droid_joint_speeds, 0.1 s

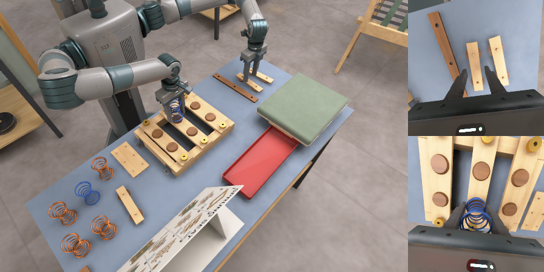R joints 115 16 -108 111 -70 73 88, 496 -2 948, 0 -1 -100, 0 -100 1, 59. L joints 104 68 -102 107 95 -90 -146, 546 440 909, 0 0 -100, 8 100 0, 50. Torso joints 611. Base. Camera 1087 -395 1771, -42 39 -82, 70 71 -2

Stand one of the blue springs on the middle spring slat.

[-0.06, -0.03, -0.04, 0.00, -0.07, -0.05, 0.03, 0.63, 0.00, 0.00, 0.00, 0.00, 0.00, 0.00, 0.00, 0.61, 0.000, 0.000, 0.000, 0.00]
